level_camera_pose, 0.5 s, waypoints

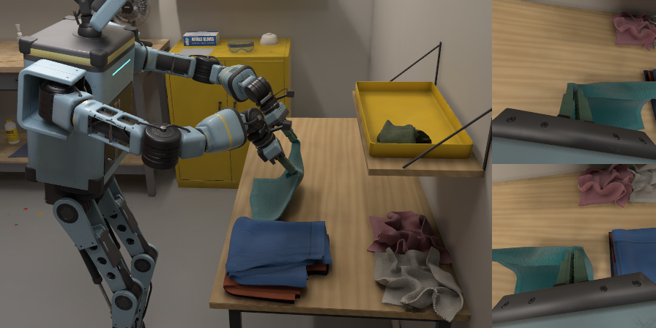R 112 743 1448, 60 80 6, 10 0 -99, 4. L 137 744 1688, 57 80 -19, -32 0 -95, 6. Base. Camera 1717, -2 45 89, 100 4 0
R528686612560580506510500401004 L534686672557580481468500405006 B500500500

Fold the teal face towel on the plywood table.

R544698610566575506509500400000 L550698670563575479468500405007
